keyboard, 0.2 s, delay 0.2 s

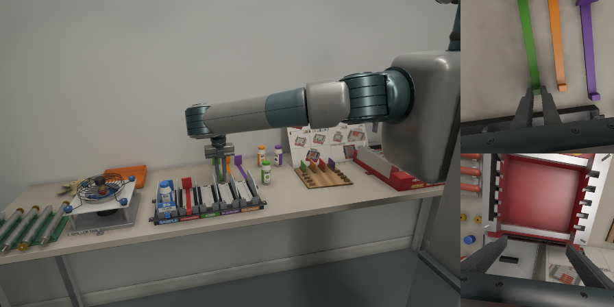R 738 432 1274, 0 100 0, -98 0 -18, 128. L -73 584 1128, 0 100 0, 99 0 17, 17. Base. Camera 601, -2 38 93, 100 6 0

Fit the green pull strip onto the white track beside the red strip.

L> r36 s1 x17
